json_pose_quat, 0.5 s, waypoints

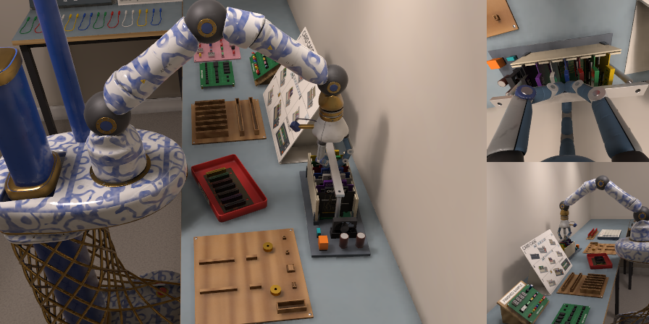R 617 -21 141, 4 1 -100, 67 74 3, 15, tips 0 -14 143, 7 -2 145, -24 11 147. Base. Camera 320 -1063 1003, 5 78 -63, 100 -9 -3
{"arm": {"position": [0.617, -0.021, 0.141], "rotation": [0.020, 0.359, 0.933, 0.011], "gripper": 0.015, "thumb": [0.000, -0.014, 0.143], "index": [0.007, -0.002, 0.145], "middle": [-0.024, 0.011, 0.147]}, "base": [0.000, 0.000, 0.000]}

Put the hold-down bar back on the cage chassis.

{"arm": {"position": [0.617, -0.021, 0.140], "gripper": 0.001, "thumb": [0.000, -0.011, 0.142], "index": [-0.008, -0.002, 0.137], "middle": [-0.008, 0.005, 0.141]}}
